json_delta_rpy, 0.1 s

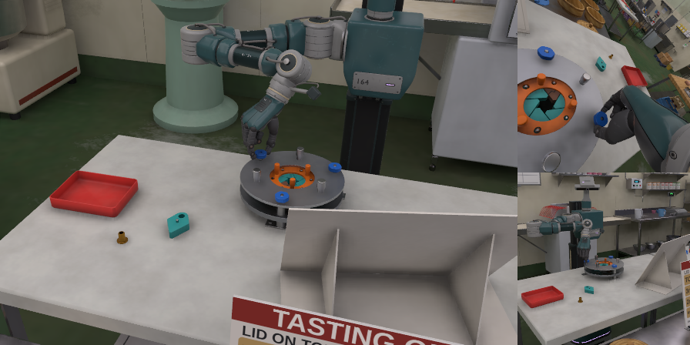R 430 -235 92, 0 0 -100, 76 -65 0, 15, tips 15 25 125, 15 68 126, 6 43 74, -10 40 65, -22 39 59. Base. Camera 1511 37 718, -83 -21 -52, -26 97 2

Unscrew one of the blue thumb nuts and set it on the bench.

{"arm": {"position": {"x": -0.1, "y": -0.3, "z": 0.5}, "rotation": {"roll": 0.1, "pitch": 0.0, "yaw": 0.5}, "grip": 0.00, "thumb": {"thumb_x": -0.1, "thumb_y": 6.3, "thumb_z": -3.2}, "index": {"index_x": 0.1, "index_y": -5.6, "index_z": -3.2}}}
